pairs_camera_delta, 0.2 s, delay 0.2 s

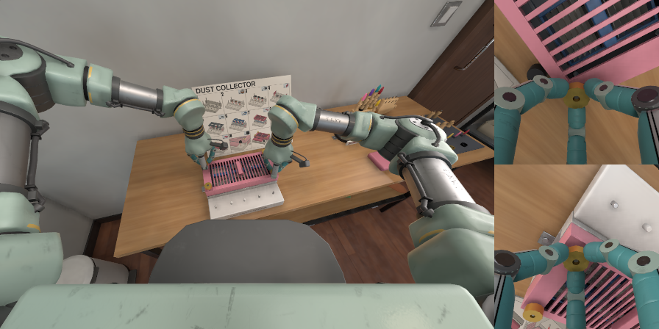R 98 22 598, 0 61 79, -95 24 -19, 17, tips 0 -17 145, 14 8 145, -15 8 145. L -159 -5 621, 0 61 79, 27 77 -59, 17, tips 0 16 145, 14 -8 145, -15 -8 145. Base. Head 0 52. Camera 589, 0 -61 -79

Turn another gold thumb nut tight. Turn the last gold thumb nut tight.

R: position x=+0 y=-1 z=-1 rotation rx=-0.1 ry=+30.2 rz=+38.9 grip=-13 thumb thumb_x=+0 thumb_y=+1 thumb_z=-1 index index_x=-2 index_y=-1 index_z=-1 middle middle_x=+2 middle_y=-2 middle_z=-1 | L: position x=+0 y=-1 z=-1 rotation rx=-0.2 ry=+29.8 rz=+39.1 grip=-13 thumb thumb_x=+0 thumb_y=-2 thumb_z=-1 index index_x=-3 index_y=+2 index_z=-1 middle middle_x=+3 middle_y=+2 middle_z=-1 | base forward=+0 left=+0 turn_left=+0.0
